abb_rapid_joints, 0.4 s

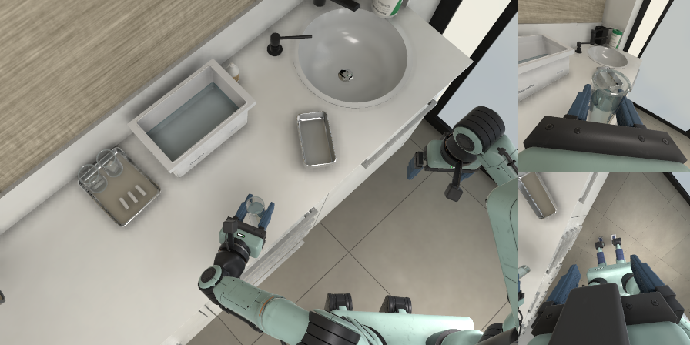R joints -46 22 4 60 -22 107 43, 297 13 317, 0 0 -100, 0 -100 0, 94. L joints 43 -15 -21 129 73 72 51, 244 385 186, 88 -35 -31, -35 -93 8, 45. Torso joints 279. Camera -80 377 1343, 33 1 -94, 5 -100 1
T_ROB_R: MoveAbsJ [-46.2,21.9,3.6,60.2,-21.8,106.8,43.5], vmax, fine, tool0;
T_ROB_R: g_MoveTo 94.0;
T_ROB_L: MoveAbsJ [43.0,-14.7,-21.4,128.7,73.4,72.1,50.8], vmax, fine, tool0;
T_ROB_L: g_MoveTo 44.5;
Set_torso [278.6];

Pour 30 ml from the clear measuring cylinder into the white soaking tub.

T_ROB_L: MoveAbsJ [38.9,-6.6,-14.6,113.4,81.3,64.2,83.0], vmax, fine, tool0;
T_ROB_L: g_MoveTo 39.7;
